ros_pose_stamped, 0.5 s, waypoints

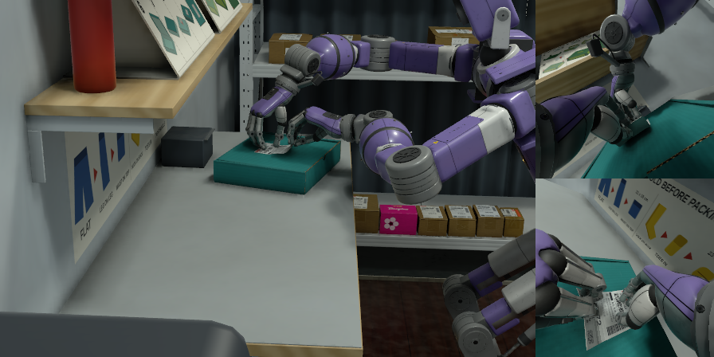R 644 -44 70, -4 4 -100, 87 50 -1, 20, tips 15 29 124, 21 64 125, 4 64 125, -13 65 121. L 578 -18 90, 68 -26 -68, -64 25 -73, 0, tips 15 -39 124, 20 -53 125, 3 -52 124, -12 -48 120. Base. Camera 514 1906 655, 6 -94 -33, -100 -7 1
right_pose: {position: {x: 0.6442, y: -0.0441, z: 0.0697}, orientation: {x: -0.499, y: -0.866, z: -0.009, w: 0.026}}
right_gripper: {position: 0.0201}
right_thumb: {thumb_x: 0.0148, thumb_y: 0.0289, thumb_z: 0.1242}
right_index: {index_x: 0.0208, index_y: 0.0644, index_z: 0.1252}
right_middle: {middle_x: 0.0041, middle_y: 0.0637, middle_z: 0.1248}
right_ring: {ring_x: -0.0126, ring_y: 0.0647, ring_z: 0.1215}
left_pose: {position: {x: 0.5778, y: -0.0179, z: 0.0895}, orientation: {x: -0.519, y: 0.757, z: -0.326, w: 0.227}}
left_gripper: {position: 0.0000}
left_thumb: {thumb_x: 0.0151, thumb_y: -0.0393, thumb_z: 0.1243}
left_index: {index_x: 0.0204, index_y: -0.0525, index_z: 0.1253}
left_middle: {middle_x: 0.0032, middle_y: -0.0525, middle_z: 0.1237}
left_ring: {ring_x: -0.0117, ring_y: -0.0479, ring_z: 0.1200}
base: {forward: 0.0000, left: 0.0000, turn_left: 0.000}

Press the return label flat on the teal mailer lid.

right_pose: {position: {x: 0.6435, y: -0.0450, z: 0.0608}, orientation: {x: -0.500, y: -0.865, z: -0.006, w: 0.028}}
right_gripper: {position: 0.0205}
right_thumb: {thumb_x: 0.0169, thumb_y: 0.0308, thumb_z: 0.1243}
right_index: {index_x: 0.0208, index_y: 0.0645, index_z: 0.1257}
right_middle: {middle_x: 0.0041, middle_y: 0.0658, middle_z: 0.1264}
right_ring: {ring_x: -0.0127, ring_y: 0.0648, ring_z: 0.1215}
left_pose: {position: {x: 0.5782, y: -0.0179, z: 0.0894}, orientation: {x: -0.519, y: 0.757, z: -0.326, w: 0.226}}
left_gripper: {position: 0.0259}
left_thumb: {thumb_x: 0.0150, thumb_y: -0.0236, thumb_z: 0.1235}
left_index: {index_x: 0.0204, index_y: -0.0663, index_z: 0.1253}
left_middle: {middle_x: 0.0037, middle_y: -0.0656, middle_z: 0.1248}
left_ring: {ring_x: -0.0118, ring_y: -0.0631, ring_z: 0.1211}
base: {forward: 0.0002, left: 0.0000, turn_left: 0.000}
